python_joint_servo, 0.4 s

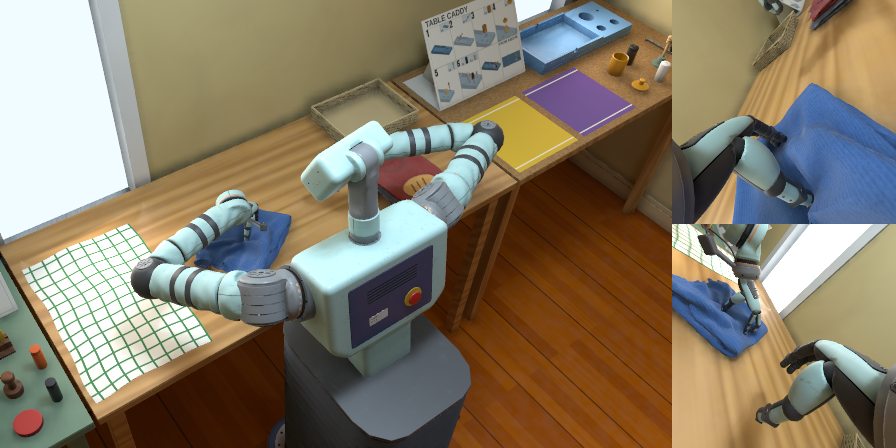R joints 52 86 -44 139 70 -55 58, 442 -187 122, 15 10 -98, 80 57 18, 59, tips 12 3 105, 18 75 106, 3 76 105. L joints 69 45 -65 109 68 -67 52, 496 20 19, 1 -1 -100, -67 74 -2, 70, tips 11 2 105, 17 -79 107, 4 -81 105. Torso joints 190. Base. Camera -669 703 1491, 52 -44 -73, -60 -80 6
right.servo_j([0.900, 1.498, -0.760, 2.421, 1.223, -0.967, 1.014])
right.gripper.move(0.059)
right.move_thumb(0.012, 0.003, 0.105)
right.move_index(0.018, 0.075, 0.106)
right.move_middle(0.003, 0.076, 0.105)
left.servo_j([1.203, 0.777, -1.141, 1.902, 1.180, -1.168, 0.914])
left.gripper.move(0.070)
left.move_thumb(0.011, 0.002, 0.105)
left.move_index(0.017, -0.079, 0.107)
left.move_middle(0.004, -0.081, 0.105)
torso.move(0.190)
base.move(0.000, 0.000, 0.000)

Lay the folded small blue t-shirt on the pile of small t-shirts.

right.servo_j([0.900, 1.498, -0.760, 2.420, 1.224, -0.967, 1.013])
right.move_index(0.017, 0.075, 0.105)
left.servo_j([1.194, 0.716, -1.140, 1.929, 1.073, -1.357, 1.260])
left.move_thumb(0.013, 0.002, 0.105)
left.move_index(0.017, -0.082, 0.105)
left.move_middle(0.003, -0.081, 0.105)
